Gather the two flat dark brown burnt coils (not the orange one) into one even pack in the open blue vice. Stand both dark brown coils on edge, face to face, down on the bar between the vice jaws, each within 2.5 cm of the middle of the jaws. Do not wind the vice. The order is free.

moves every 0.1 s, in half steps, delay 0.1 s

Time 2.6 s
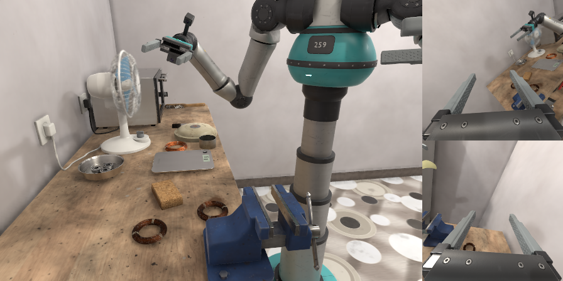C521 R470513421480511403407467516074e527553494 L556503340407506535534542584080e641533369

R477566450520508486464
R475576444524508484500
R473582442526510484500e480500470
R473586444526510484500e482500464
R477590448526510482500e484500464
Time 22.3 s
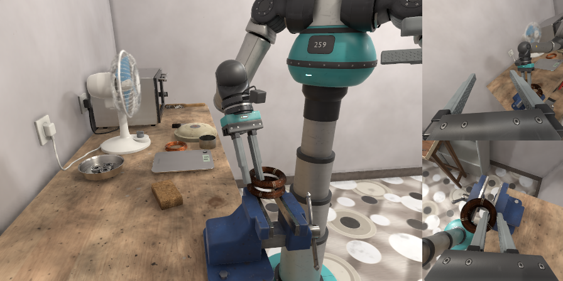C521 R522575375518587453406500465020e515550464 L556503340407506535534542584080e641533369

R502510500
hold
hold
R500502500500500500514
hold
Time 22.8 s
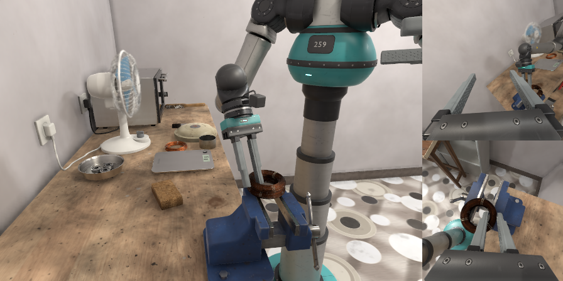C521 R523576375518587453406500465024e516550465 L556503340407506535534542584080e641533369

hold
hold
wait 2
R500488500500500500516
R500474502
R500466506500502496500
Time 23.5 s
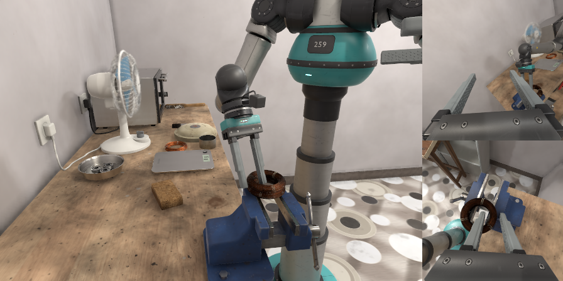C521 R523576375518587453406500465037e516550464 L556503340407506535534542584080e641533369

R500466514498504492500
R498470526496508486500
R498478536496512480500
R497486546494514474500
R495492552492516470500
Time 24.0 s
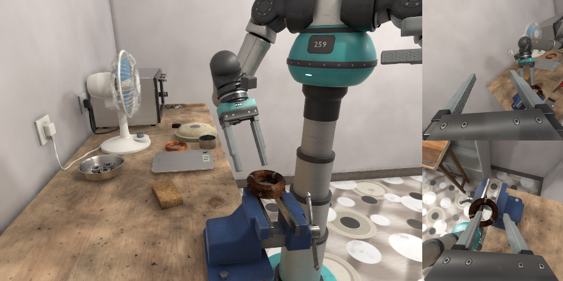C521 R522567381525583449405511471050e515550471 L556503340407506535534542584080e641533369

R495494556492518468500e527514568
R495494554492518468500
R497496548492518468500
R497498540492518468500
R500502528492518468500
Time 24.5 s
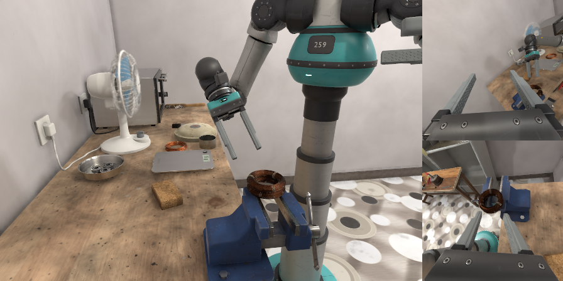C521 R521565395538569438408537486050e523553489 L556503340407506535534542584080e641533369

R502506516492518468500
R504510504492518468500
R504512498492518468500
R502512494492518468500
R502512494492518468500
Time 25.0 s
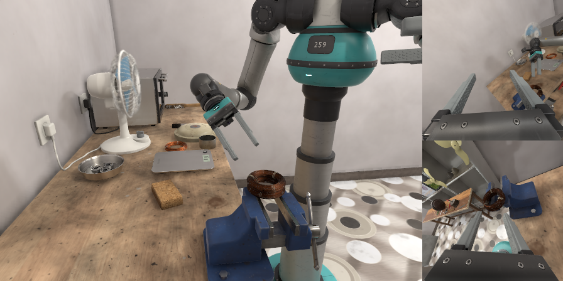C521 R521567398545552427422563497050e534555493 L556503340407506535534542584080e641533369

R502512494492516468500e542508495
R504512494492518468500
R504512494492518468500
R502512496492518468500
R502512496492518470500
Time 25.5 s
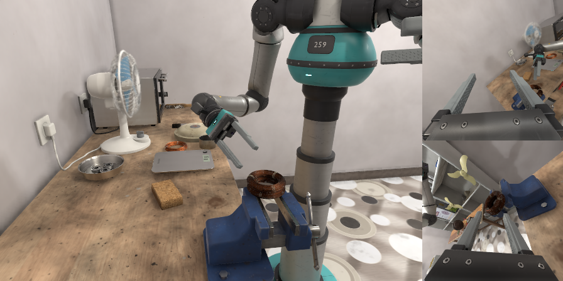C521 R522571396545532417445583503050e545556492 L556503340407506535534542584080e641533369

R502512494492518468500
R502512494492518468500
R502512496492518468500
R502512496492518468500
R500512496492518468500
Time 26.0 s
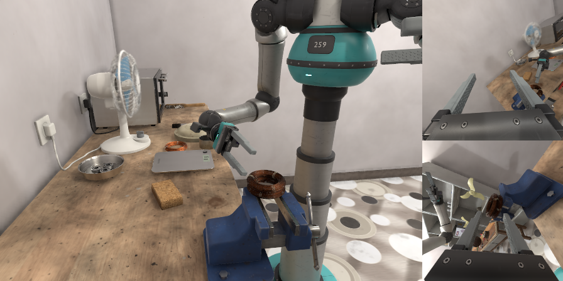C521 R523574395538516409469595504050e552556491 L556503340407506535534542584080e641533369

R502512496494516470500
R502510496494516474500
R500508496494514478500
R500506498496510482500e520498484
R500504498498504490500
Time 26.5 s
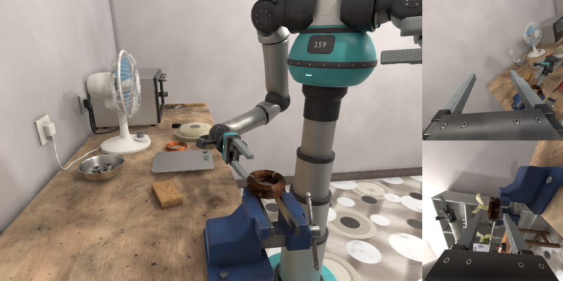C521 R523576394526502403496600501050e561556488 L556503340407506535534542584080e641533369

hold
hold
hold
R506500478
R513502458
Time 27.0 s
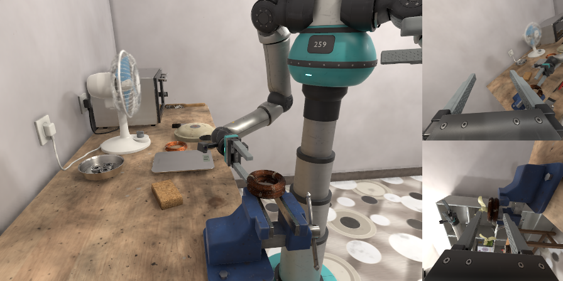C521 R523577393524500403500600500050e562556486 L556503340407506535534542584080e641533369

R511502458
R508502472
R504500482
R502500488
R502500494
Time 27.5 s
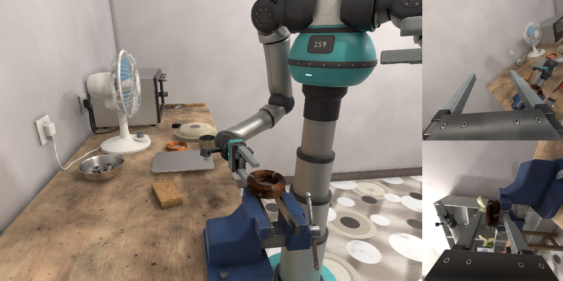C521 R525577385524500403500600500050e562556481 L556503340407506535534542584080e641533369

hold
hold
hold
R500500498500500500460
R500500498500500500460
R500500498500500500460
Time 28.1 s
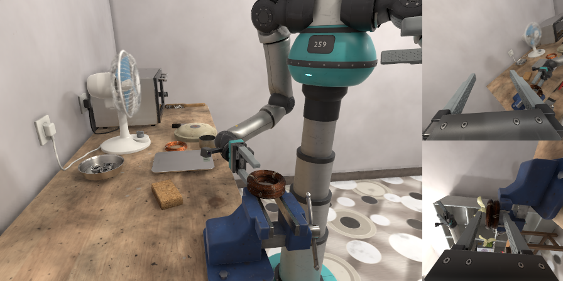C521 R526577384524500403500600500042e562556481 L556503340407506535534542584080e641533369

R500500500500500500462
hold
hold
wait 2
R500490500
R500478500502498502500
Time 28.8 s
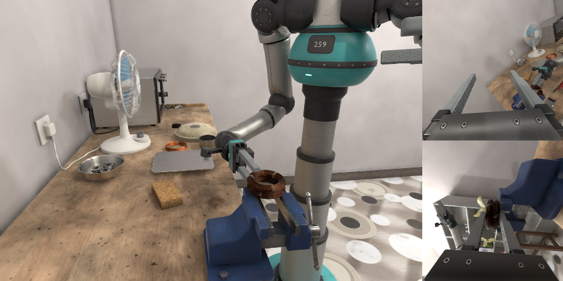C521 R526577384524500403500600500032e562556481 L556503340407506535534542584080e641533369

R500466500502496508500
R498466500504492512500
R498470498508488518500e480504506
R498472498512486524500
R498476496512484528500
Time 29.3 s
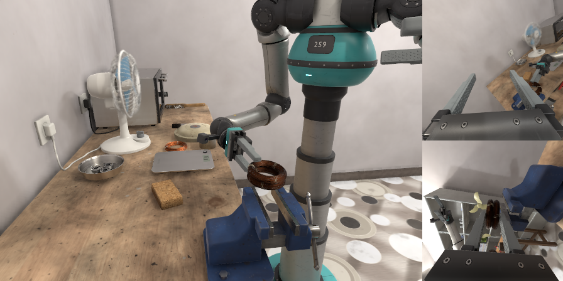C521 R525569384531512406485599508032e558557484 L556503340407506535534542584080e641533369

R498478496512484530500
R498478496514482530500
R500480496514482530500
R500482494514484530500
R500482492512484528500e456500483
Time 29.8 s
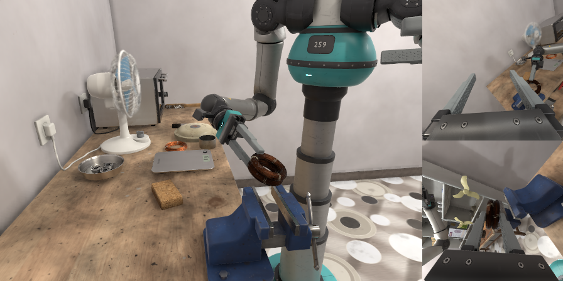C521 R525564383539534415456588515032e544558484 L556503340407506535534542584080e641533369

R502484490512482528500e454498475
R502486486514482530500e452496471
R504490484514484530500
R504492482514484528500
R504492482514482528500
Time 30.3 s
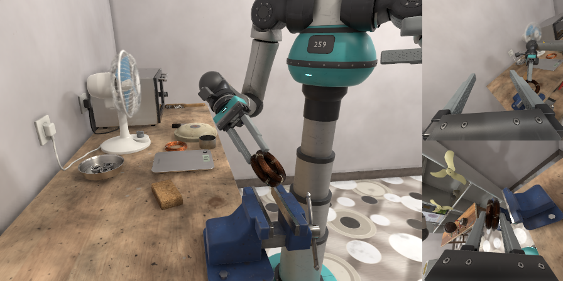C521 R526561379539556427431570517032e531556476 L556503340407506535534542584080e641533369

R504492480514482530500
R506492480514482530500
R506492482514482528500
R506492482514482528500
R506492480514484530500
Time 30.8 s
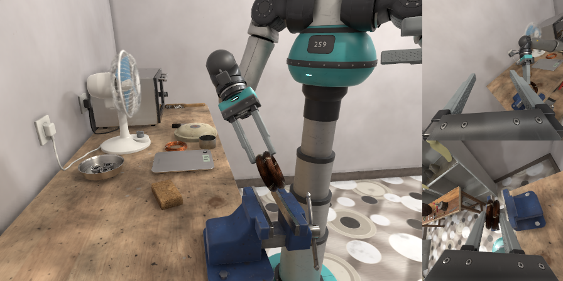C521 R527560374531576443412545511032e520552463 L556503340406506535534542584080e641533369

R508492480512484530500e451466455
R508494480514482528500e439456459
R506494482514482528500e441448455
R508494480514484528500e451446451
R508496482514484528500e463448452
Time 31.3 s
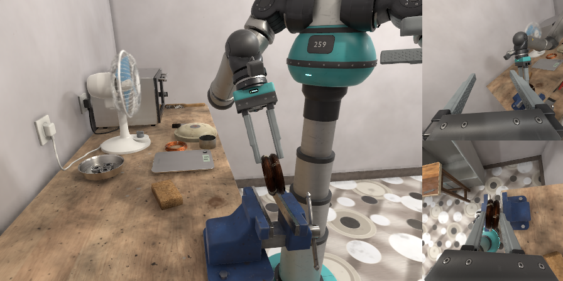C521 R529559369516589457402518501032e506540450 L556503340406506535534542584080e641533369

R508494484512484526500e473452452
R506494488510486522500e481458460
R504496492508490516500e484464470
R502496494504496508500e490478484
R502498498
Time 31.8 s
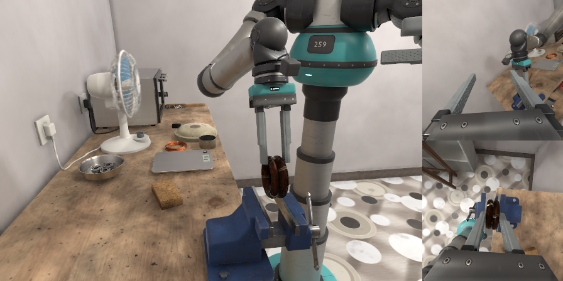C521 R531559366503594467400500491032e501529441 L556503340407506535534542584080e641533369

hold
hold
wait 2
R498512500500498500500
R496526500
R498538502
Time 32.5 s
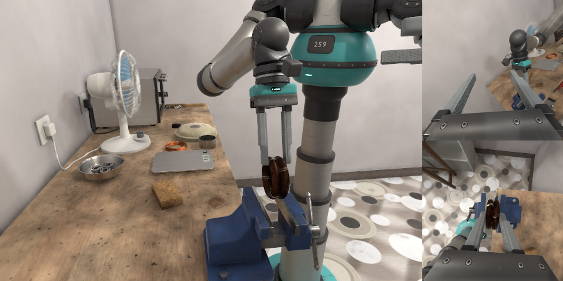C521 R531560365503594466400500490032e501530441 L556503340407506535534542584080e641533369

R498542500
R500542500500500498500
R498540500500500494500
R496538500500500488500
R496532500500500482500
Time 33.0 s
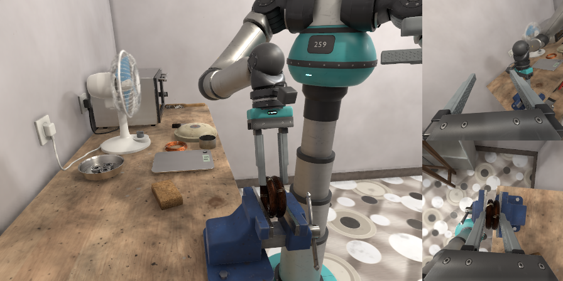C521 R530573366506594467401503490032e502534446 L556503340407506535534542584080e641533369

R496526500500500482500
R496520500500500488500
R498514500500500492500
R500510500500500494500
R498506500
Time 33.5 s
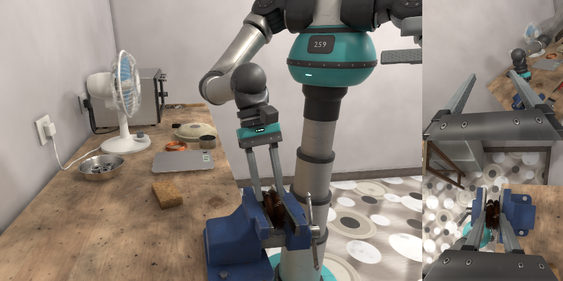C521 R529579366518593467402516490032e502536449 L556503340407506535534542584080e641533369

R498502500
hold
hold
R498500500500500502510
R498500500500500502503
hold
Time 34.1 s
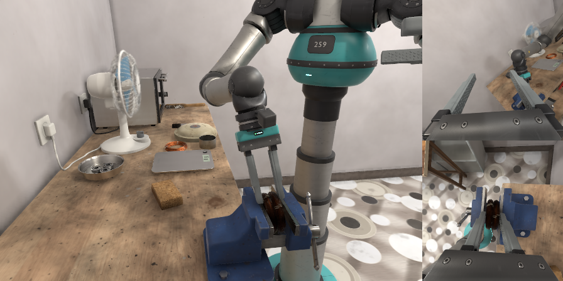C521 R529579365518593467402516490040e502536449 L556503340407506535534542584080e641533369

hold
hold
hold
R498490502500500500507
R496478502
R494462504
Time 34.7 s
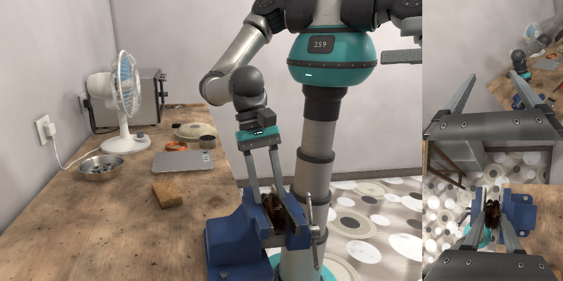C521 R529579366518593467402516490039e502536449 L556503340407506535534542584080e641533369

R492452510
R488440516
R488434520
R490440520
R490450518
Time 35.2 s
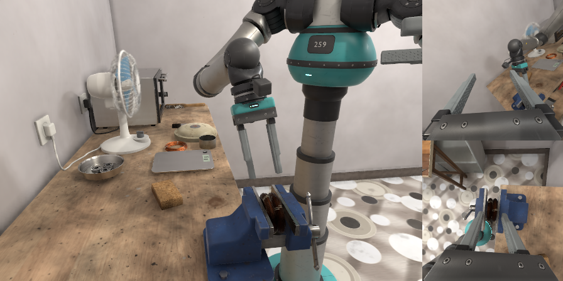C521 R526563369518593467402516490042e497530449 L556503340407506535534542584080e641533369

R494470510
R498490504500498500500
R500500500
hold
hold
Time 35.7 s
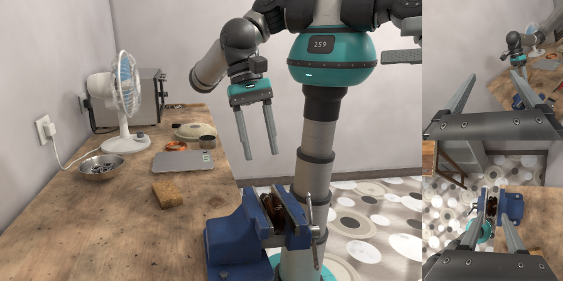C521 R525558371518593467402516490042e495529449 L556503340407506535534542584080e641533369

hold
hold
hold
hold
hold
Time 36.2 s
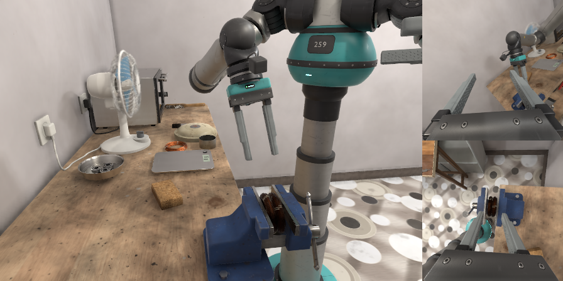C521 R525558371518593467402516490042e495529449 L556503340407506535534542584080e641533369

hold
hold
hold
hold
hold
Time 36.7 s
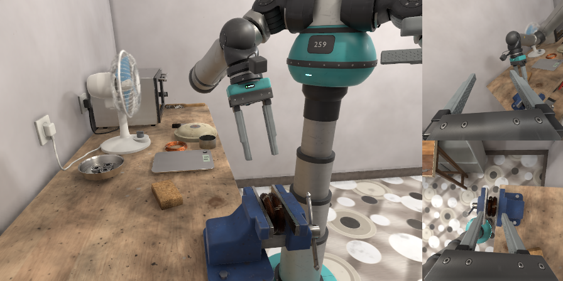C521 R525558371518593467402516490042e495529449 L556503340407506535534542584080e641533369

done
